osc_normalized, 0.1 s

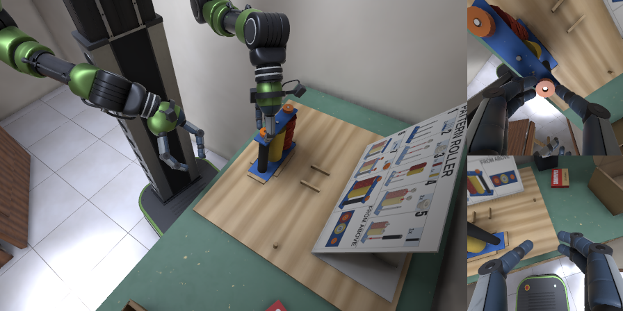R 357 -101 170, 71 0 -70, 0 -100 0, 38, tips 0 -28 146, 12 27 147, -12 27 146. L 427 87 188, -1 0 -100, 80 -60 -1, 28, tips 0 24 145, 12 -21 146, -12 -21 146. Base. Camera 737 -282 687, -48 40 -78, 67 74 -4

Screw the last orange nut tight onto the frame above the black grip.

[0.000, 0.000, 0.000, 0.000, 0.000, 0.000, 0.40, 0.000, 0.000, 0.000, 0.000, 0.000, 0.000, 0.000, 0.000, 0.000, 0.000, 0.000, 0.000, 0.000, 0.000, 0.000, 0.58, 0.000, -0.011, -0.001, 0.000, 0.000, 0.000, 0.000, 0.000, 0.000, 0.000, 0.000, 0.000]
